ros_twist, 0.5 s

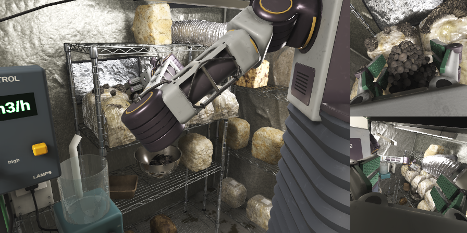R 371 -85 812, -15 99 -7, 99 15 -6, 112. L 405 684 514, 55 69 -47, 77 -64 -4, 93. Camera -592 392 739, 94 12 -32, 14 -99 1

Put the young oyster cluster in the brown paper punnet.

right_twist: {linear: {x: 0.000, y: 0.000, z: 0.000}, angular: {x: 0.00, y: 0.00, z: 0.00}}
right_gripper: {position: 0.112}
left_twist: {linear: {x: -0.014, y: -0.014, z: 0.035}, angular: {x: 0.18, y: -0.15, z: 0.01}}
left_gripper: {position: 0.084}
